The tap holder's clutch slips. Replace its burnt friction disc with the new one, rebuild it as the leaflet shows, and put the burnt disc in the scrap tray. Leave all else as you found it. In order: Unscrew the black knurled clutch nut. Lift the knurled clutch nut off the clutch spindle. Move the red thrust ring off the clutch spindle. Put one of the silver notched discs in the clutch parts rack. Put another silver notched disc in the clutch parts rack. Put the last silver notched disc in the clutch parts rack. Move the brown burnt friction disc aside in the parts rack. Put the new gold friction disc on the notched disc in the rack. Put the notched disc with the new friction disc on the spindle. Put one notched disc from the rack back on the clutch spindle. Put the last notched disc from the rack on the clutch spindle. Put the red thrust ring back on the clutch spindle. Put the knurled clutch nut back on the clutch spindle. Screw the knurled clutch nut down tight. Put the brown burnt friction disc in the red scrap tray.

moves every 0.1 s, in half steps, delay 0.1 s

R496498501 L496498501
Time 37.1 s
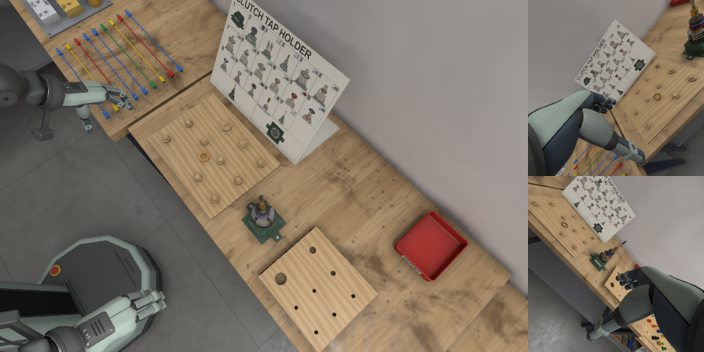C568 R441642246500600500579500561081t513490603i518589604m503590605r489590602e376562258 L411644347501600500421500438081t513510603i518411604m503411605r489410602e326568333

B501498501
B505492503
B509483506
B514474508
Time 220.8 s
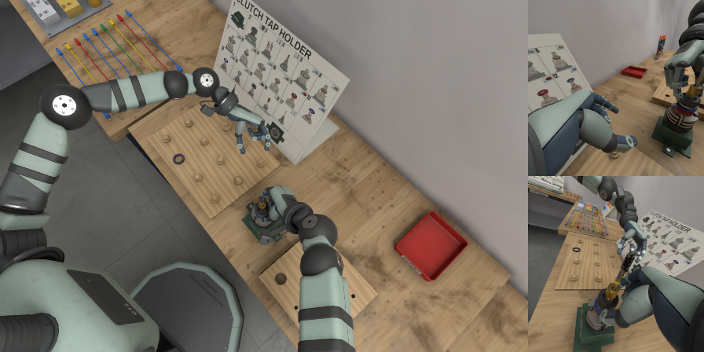C568 R497678303453588492482500598024t513514604i512565605m505536562r492534555e516611216 L490677344511570430401501485031t513491604i513430605m506464562r492466556e396629343

R492500502500424500500
R494498499500450500500
R495498497500474500500
hold
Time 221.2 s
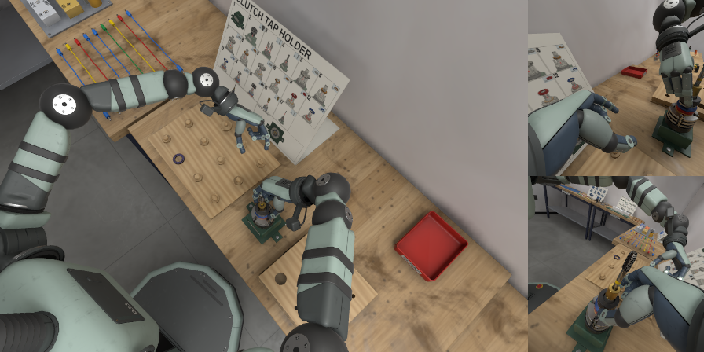C568 R497678304466588468432500573024t513514604i512565605m505536562r492534555e513614234 L490677345511570429401501485031t513491604i513430605m506464562r492466556e396629343

hold
hold
hold
R498500500500502500500
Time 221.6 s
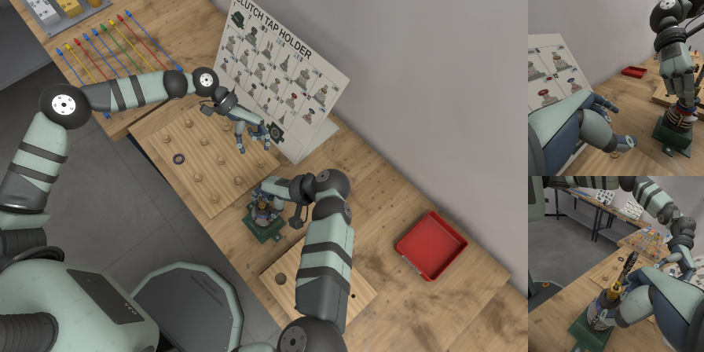C568 R496678303467588467429500571024t513514604i512565605m505536562r492534555e512614235 L490677345511570430401501485031t513491604i513430605m506464562r492466556e396629343

R498500499500504500500t500504500i500496500
R500498498500504500500i500495500
R500498498500508500500t500504500
R500498498500518500500t500504500i500498500
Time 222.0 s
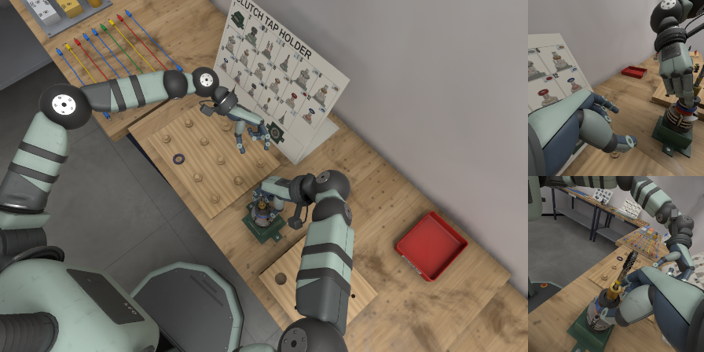C568 R497678304466588468431500572020t513517604i512562605m505536562r492534555e513614235 L490677345511570430401501485031t513491604i513430605m506464562r492466556e396629343

R499498496500532500500i500501500
R501496494500558500500i500495500
R502496491500582500500t501510498i501487497m500500498r500500498
R500496490500600500500t503518496i503480495m500500497
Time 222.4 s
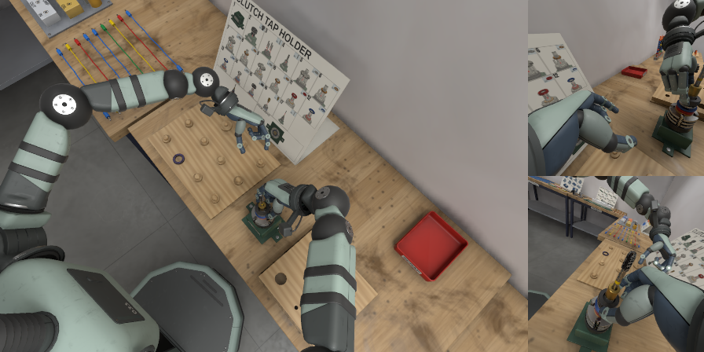C568 R497678304457588480458500591019t511518604i512561606m505536562r492534555e515612227 L490677345511570429401501485031t513491604i513430605m506464562r492466556e396629343

R497496488500612500500t504519495i503481494r500500497
R495496489500616500500t504520495i503480494m500500497
R493496489500614500500m500500497r500500498
R492494492500604500500r500500498e474462510
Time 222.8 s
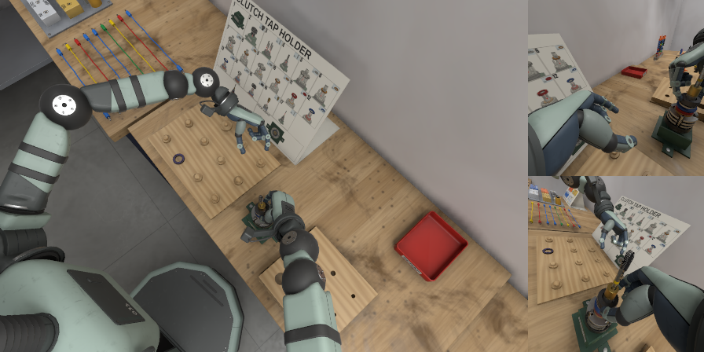C568 R497678303457588521546501589016t511519604i513559605m505537558r492534552e514607206 L490677344511570430401501485031t513491604i513430605m506464562r492466556e396629343

R491494496500590500500t505519495m500500497r500500498e462454550
R489496498500584500500e436434587
R489496498500582500500m500500497r500500498
R490498500500580500500
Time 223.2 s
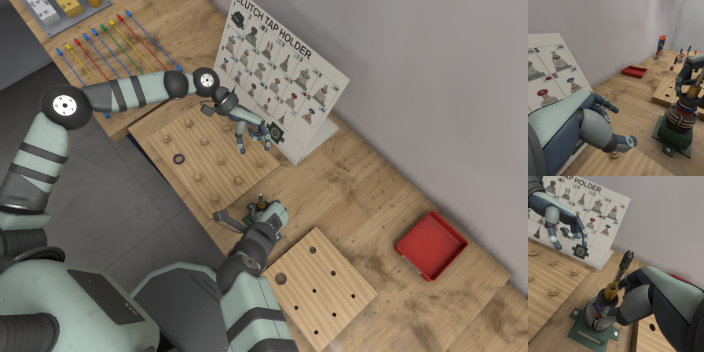C568 R497678302475588540586501551016t511519604i513559605m505537555r492534550e506598215 L490677345511570430401501485031t513491604i513430605m506464562r492466556e396629343

R490498500500586500500e384460628
R488500503498598499500t505520494m500501499r500501498e379484631
R491502504498606500500e381506623
R491502504500606500500e383520604
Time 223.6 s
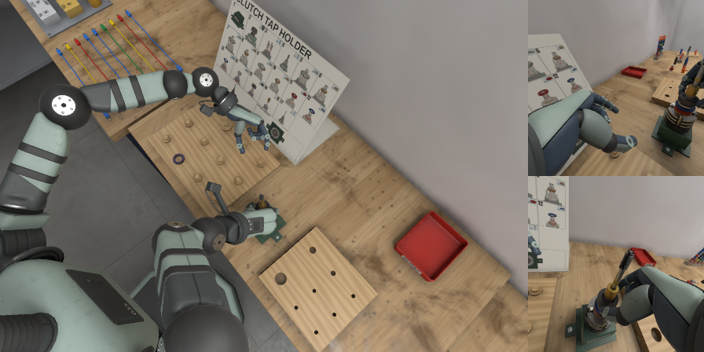C568 R496678302505588546599501487016t511519604i513559605m505537553r492534548e483589239 L490677345511570430401501485031t513491604i513430605m506464562r492466556e396629343

R491502504500596500500e408534587
R495502503498576500500t506520494i502481494m500500499r500501499e449542570
R497502503498552500500
R498502500500528500500
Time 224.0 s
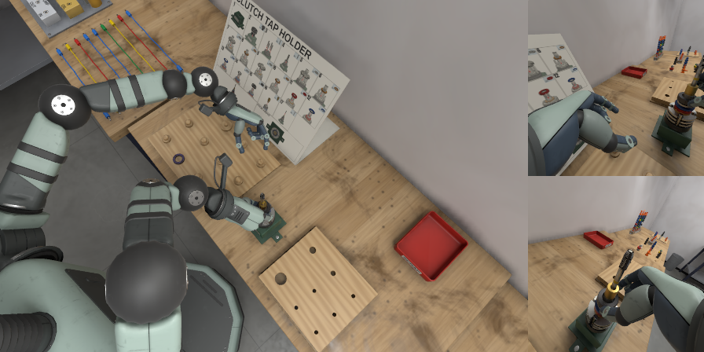C568 R496678303532588535573500432017t512519604i512559605m505538553r492535547e465594257 L489677345511570429401501485031t513491604i513430605m506464562r492466556e396629343

hold
hold
hold
R500502498500498502500t503513497i502487497
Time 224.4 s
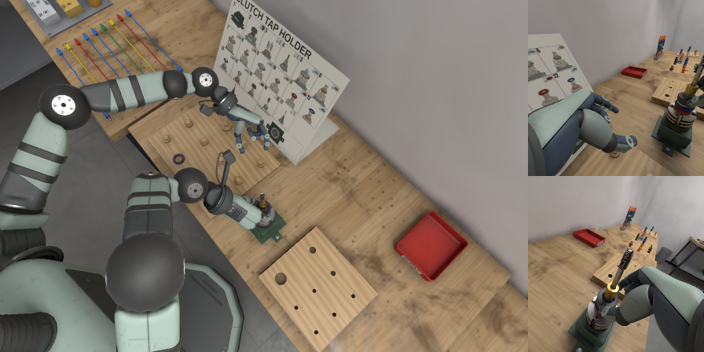C568 R496678303535588532568500427017t513519604i512559605m505537552r492536546e463596260 L490677345511570430401501485031t513491604i513430605m506464562r492466556e396629343

R500502498500496502500t501503500i501497500
R501502498500486500500t500499500i500501500
R501502498500472500500
R503500497500444500500i500501500
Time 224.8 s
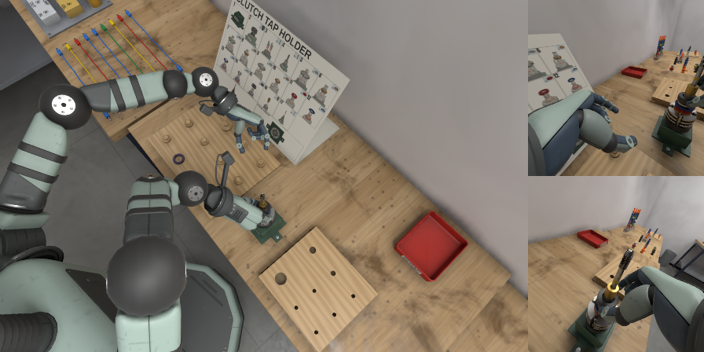C568 R496678303532588535573500432019t513517604i512561605m505537552r492536546e463595259 L490677345511570429401501485031t513491604i513430605m506464562r492466556e396629343

R505498495500418500500t500499500
R506498492500398500500t499496500i500502500
R507496494500390502500t500496500i500503500
R505496497502398501500
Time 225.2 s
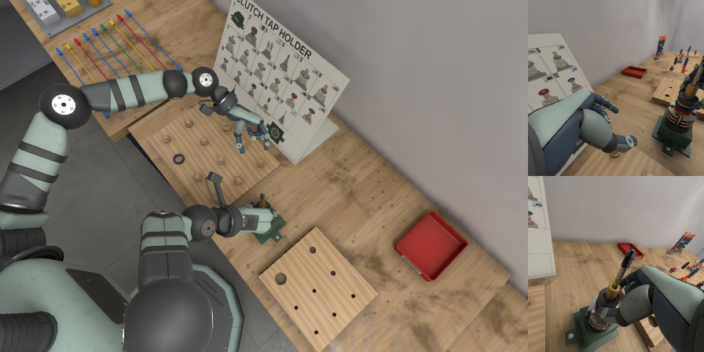C568 R496678303500589546600501498024t513515604i512564605m505537552r492536546e480587239 L490677345511570429401501485031t513491604i513430605m506464562r492466556e396629343

R506494499504412499500t500499500
R506496501501418498500m500499504r500499504
R506496501501418498500m500498506
R506498501501418498500i501500500m500499507r500499504
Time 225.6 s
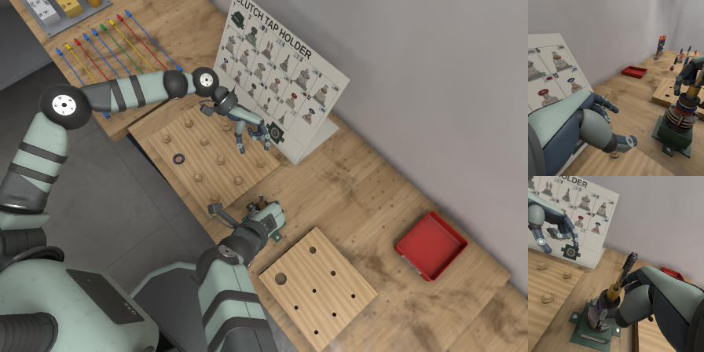C568 R496678303476588540586501551025t513514604i512565605m505537554r492535548e499592222 L490677345511570430401501485031t513491604i513430605m506464562r492466556e396629343

R507498503500414498500m500500505r500499505
R505500505500400498500m500501504
R502500508500388500500r500499504
R502500510500382500500r500500502
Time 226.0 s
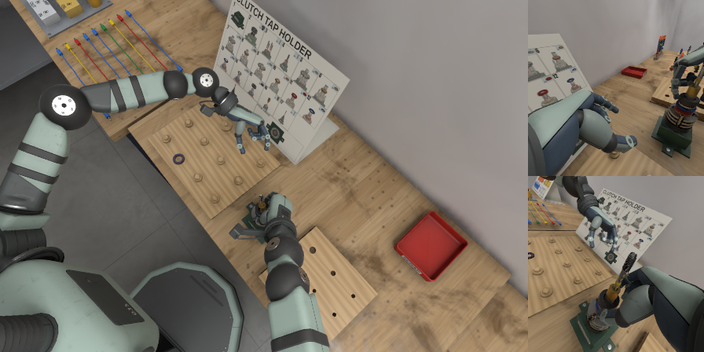C568 R496678303454588512525500597025t513514604i513565605m505536561r492534554e516610207 L490677344511570430401501485031t513491604i513430605m506464562r492466556e396629343

R498500509500382500500m500500501
R496502507502390500500
R493502506502402500500
R492500502500424500500
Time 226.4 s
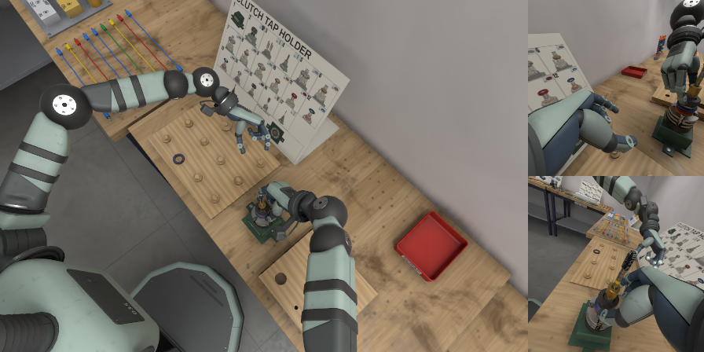C568 R497679304458588480455499589025t513514604i513565605m505536562r492534555e516612222 L490677345511570430401501485031t513491604i513430605m506464562r492466556e396629343

R494498499500448500500
R495498497500474500500
hold
hold
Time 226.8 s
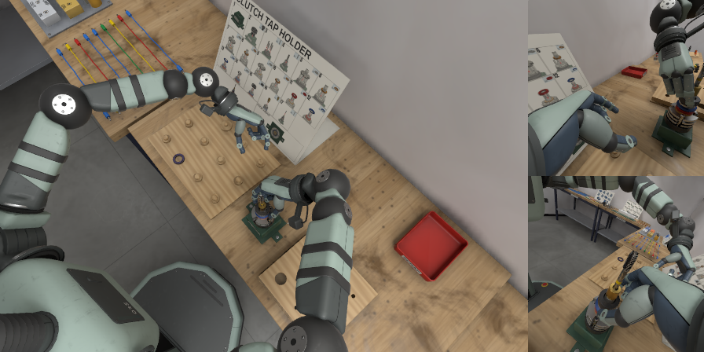C568 R496678304466588467429499571025t513514604i513565605m505536562r492534555e513614235 L490677345511570430401501485031t513491604i513430605m506464562r492466556e396629343

hold
Rt500502500i500497500
R500500500500504500500t500505500i500495500
R500500498500506500500i500495500
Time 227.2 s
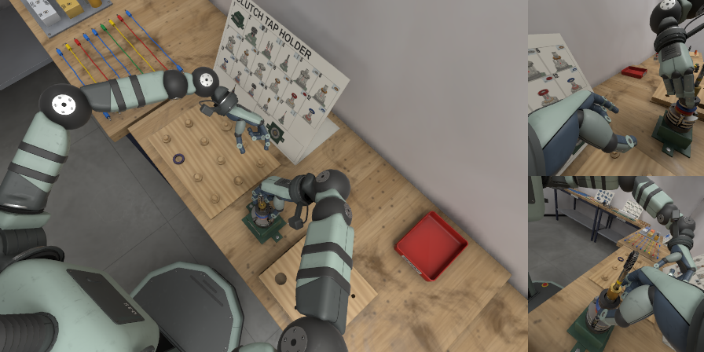C568 R496678304466588467430499571023t513514604i513564605m505536562r492534555e513614235 L490677345511570430401501485031t513491604i513430605m506464562r492466556e396629343

R499498496500508500500t500505500i500497500
R499498496500518500500t500501500
R499498496500532500500t501507499i501490498m500500499r500500499
R501496496500558500500t502515497i502483496m500500497r500500497
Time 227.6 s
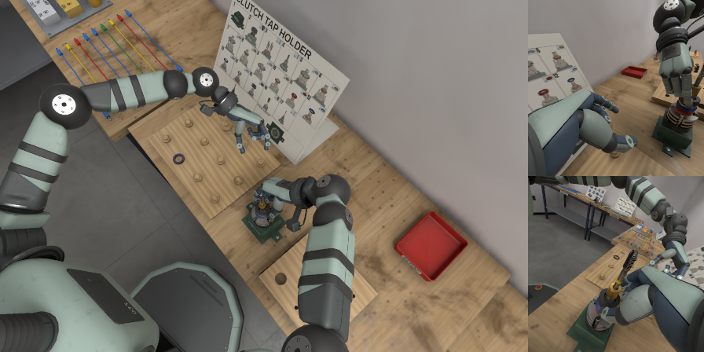C568 R497679304463588471437499578020t512517605i513562606m505536562r492534555e513614233 L490677345511570429401501485031t513491604i513430605m506464562r492466556e396629343

R502496491500582500500t502520495i502480494
R502496489500602500500m500500497
R500496490500610500500t503520494i503480494m500500497r500500498
R498496490500616500500i503480494r500500498
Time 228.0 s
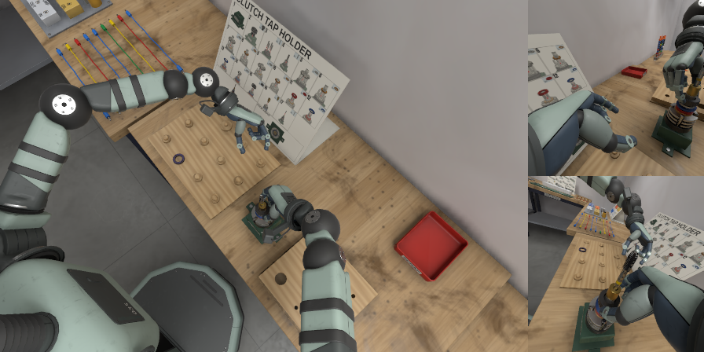C568 R497679303452588498495500600017t511519604i512559605m505537559r492534552e516611215 L490677345511570430401501485031t513491604i513430605m506464562r492466556e396629343

R496494491500614500500m500500497r500500498
R494494493500604500500t504519495r500500498e472460513
R493494496500590500500e463452552
R493496496500582500500m500500498r500500498
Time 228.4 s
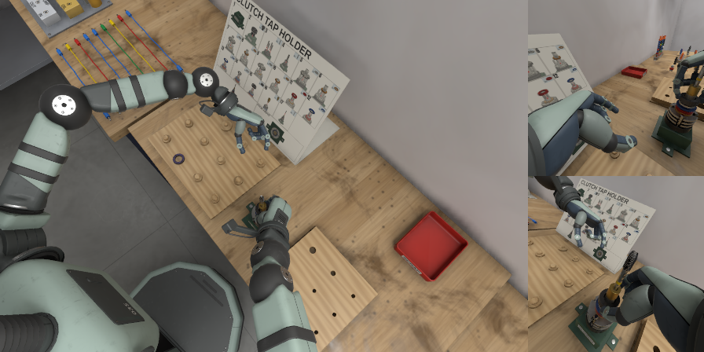C568 R496679302467588534573501568016t511519604i513560605m506537555r492534550e510602210 L490677345511570430401501485031t513491604i513430605m506464562r492466556e396629343

R491496498500582500500
R489498498500582500500
R489498498500586500500m500501499r500501499e387464623
R492500500498596500500e387490623
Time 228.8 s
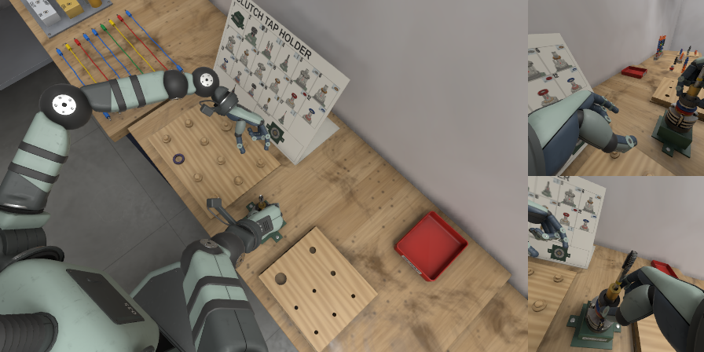C568 R496678302489588546597500523016t511519604i513560605m506537554r492534548e494590228 L490677345511570429401501485031t513491604i513430605m506464562r492466556e396629343

R492502500499606502500e386510617
R492502500498608500500t505520494r499501499e384520601
R492502502498598500500e409534585
R494502501500578502500e452540567
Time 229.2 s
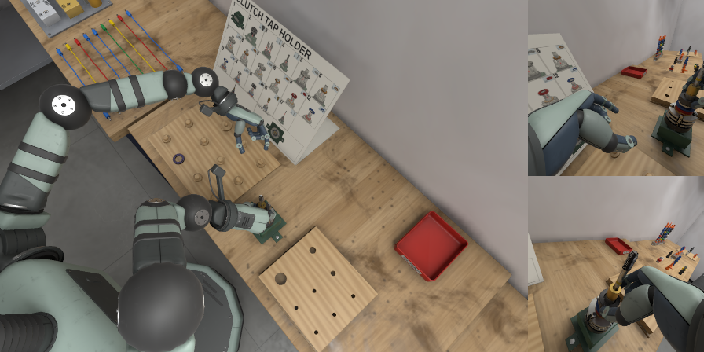C568 R496678303523588541588500452017t511519604i513559605m505538553r491535547e470590250 L490677345511570429401501485031t513491604i513430605m506464562r492466556e396629343

R496502501500552502500
R498502499500526502500
hold
hold
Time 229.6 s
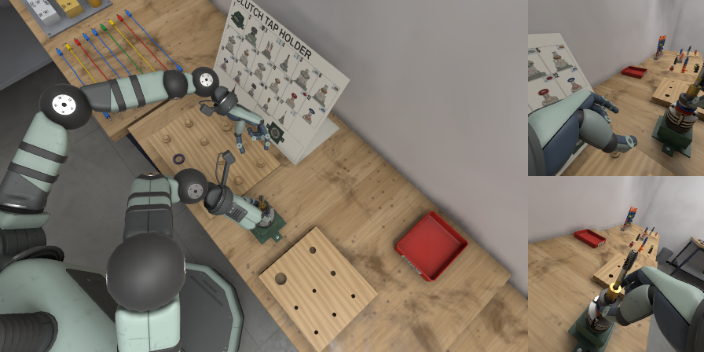C568 R496678303535588533568500427017t512519604i513559605m505538553r491536547e463596260 L490677345511570429401501485031t513491604i513430605m506464562r492466556e396629343

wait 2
Rt504518495i502482495r500501500
R501500498500496502500t502508498i501492498
R501500498500486502500t500499500i500500501r500499500
R501500498500472500500i500501500r500499500
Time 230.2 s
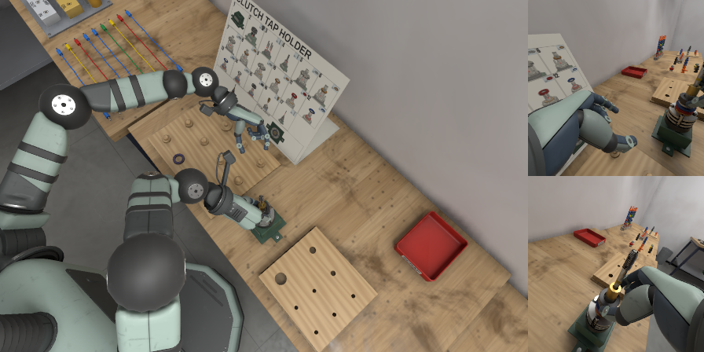C568 R496678303533588533570500429018t512519604i513560605m505538553r491536547e464595259 L490677345511570429401501485031t513491604i513430605m506464562r492466556e396629343

R505500495500444500500
R507498494500418500500t500499500i501500499
R506496492502398500500t499498500i500501500
R506496492502390500500t499496500i500503500
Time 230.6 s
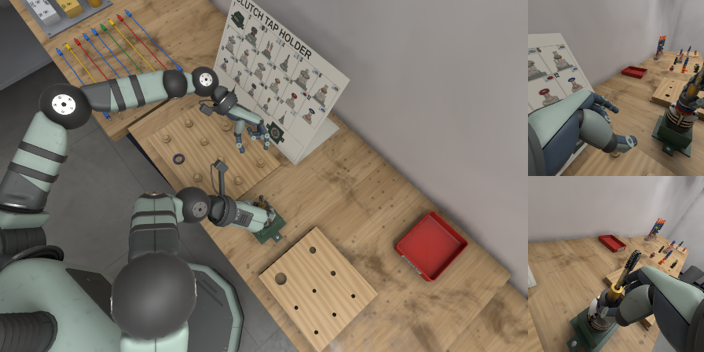C568 R496678303519589542591500459020t513517604i513562605m505538553r491535547e469590251 L490677345511570429401501485031t513491604i513430605m506464562r492466556e396629343

R505496495502398500500t500497500
R506496499502410500500i500501500
R506496501502418500500m500500502r500500502
R507496503502420500500m500499505r500499504
